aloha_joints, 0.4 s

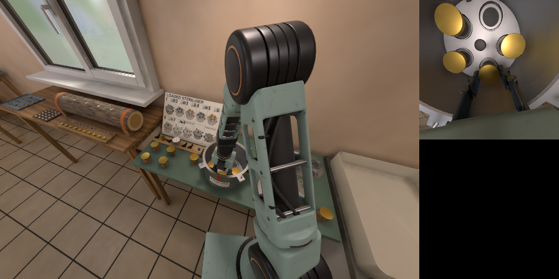R joints -28 30 -11 127 13 24 23, 386 122 71, 0 0 -100, -26 -96 0, 50. Torso joints 366. Base. Camera 1 144 725, 70 7 -71, 11 -99 0
[-0.492, 0.517, -0.184, 2.225, 0.224, 0.414, 0.395, 0.36, 0.366, 0.000, 0.000, 0.000]

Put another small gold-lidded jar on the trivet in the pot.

[-0.494, 0.517, -0.186, 2.226, 0.227, 0.412, 0.401, 0.47, 0.367, 0.000, 0.000, 0.000]
